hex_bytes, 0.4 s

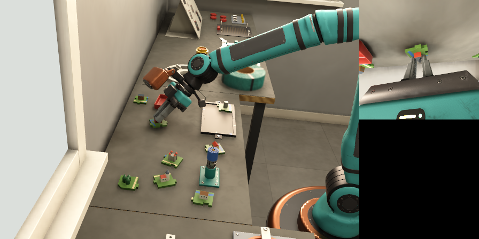R -26 654 1105, -62 75 -23, 34 0 -94, 15. Camera 685, 4 51 86, 100 -7 0

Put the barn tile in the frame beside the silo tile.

8A87E85BDAB9806B16FFF
